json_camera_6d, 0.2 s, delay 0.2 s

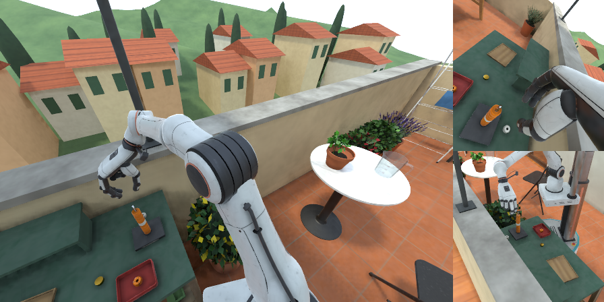R -397 155 673, 1 79 62, -92 25 -31, 38, tips 21 37 176, 34 96 178, 9 96 178, -14 57 92, -30 56 84. Base. Camera 1565, 0 -78 -62
{"arm": {"position": [-0.397, 0.155, 0.673], "rotation": [0.400, 0.563, -0.723, -0.917, 0.251, -0.311], "gripper": 0.038, "thumb": [0.021, 0.037, 0.176], "index": [0.034, 0.096, 0.178], "middle": [0.009, 0.096, 0.178], "ring": [-0.014, 0.057, 0.092], "little": [-0.030, 0.056, 0.084]}, "base": [0.000, 0.000, 0.000]}

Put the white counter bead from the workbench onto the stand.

{"arm": {"position": [-0.423, 0.182, 0.742], "rotation": [0.398, 0.568, -0.720, -0.917, 0.249, -0.311], "gripper": 0.038, "thumb": [0.021, 0.037, 0.176], "index": [0.034, 0.096, 0.178], "middle": [0.009, 0.096, 0.178], "ring": [-0.014, 0.057, 0.093], "little": [-0.030, 0.055, 0.084]}, "base": [0.000, 0.000, 0.000]}
